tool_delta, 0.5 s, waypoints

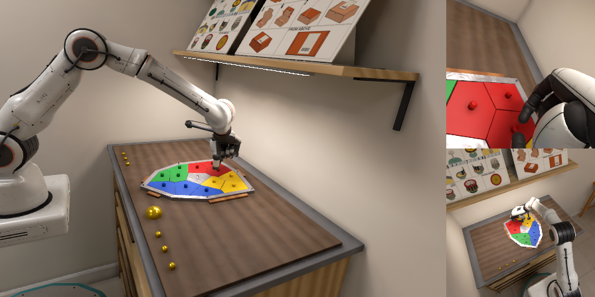R 18 436 1003, 1 100 4, 22 -4 98, 8, tips 24 44 155, 26 84 157, 9 64 90, -15 61 81, -31 59 73. Base. Camera 482, 3 33 94, 100 -9 0

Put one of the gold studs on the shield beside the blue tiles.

R504334487500501509507t500496500i499508500m500498515r501495512l502496510 B500500500
